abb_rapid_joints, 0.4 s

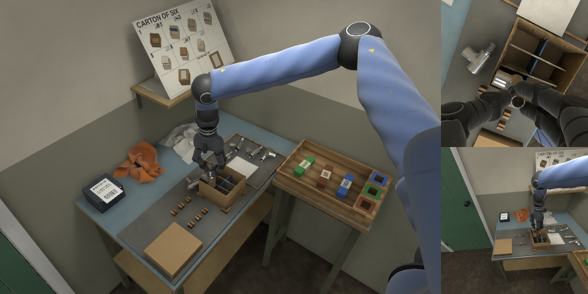R joints 107 37 -119 97 -71 11 -67, 801 -247 175, -2 0 -100, -80 -59 2, 6, tips 0 -15 176, 15 10 177, -15 18 178. Torso joints 750. Base. Camera 147 194 988, 60 -45 -67, -60 -80 0
MoveAbsJ [106.6,36.6,-118.7,97.5,-70.6,11.0,-67.2], vmax, fine, tool0;
g_MoveTo 6.4;
Set_thumb [0.0,-14.8,176.2];
Set_index [15.2,10.0,176.8];
Set_middle [-15.2,18.1,178.4];
Set_torso [750.1];
Set_base [0.0,0.0,0.0];

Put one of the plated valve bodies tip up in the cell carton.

MoveAbsJ [104.2,35.9,-120.5,96.9,-67.6,8.7,-66.9], vmax, fine, tool0;
g_MoveTo 0.0;
Set_thumb [0.0,-5.8,172.3];
Set_index [15.2,7.8,175.8];
Set_middle [-15.2,6.0,174.3];
Set_torso [747.4];
